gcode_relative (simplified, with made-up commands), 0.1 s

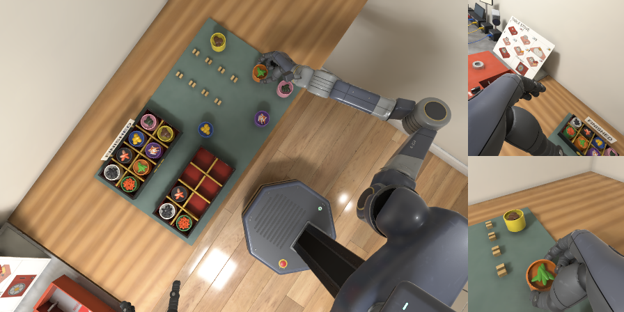R 558 -408 53, 45 45 -77, 70 -71 0, 31, tips 15 14 124, 15 78 126, 7 44 74, -10 40 66, -21 39 59. L 435 245 412, 66 -45 -60, -53 -84 4, 96, tips 15 12 123, 21 -106 124, 4 -106 125, -13 -107 122, -28 -104 102. Camera 450 -70 1060, 2 -5 -100, -82 -57 1

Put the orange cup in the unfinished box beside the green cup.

T1 G91 G1 X0.1 Y-0.1 Z10.0 A0.0 B0.0 C0.0 S15.5
T1 M100 (thumb) -0.1 4.0 -0.9
T1 M100 (index) -0.1 -3.3 -0.9
T1 M100 (middle) 0.0 0.0 -1.0
T1 M100 (ring) 0.0 0.0 -1.0
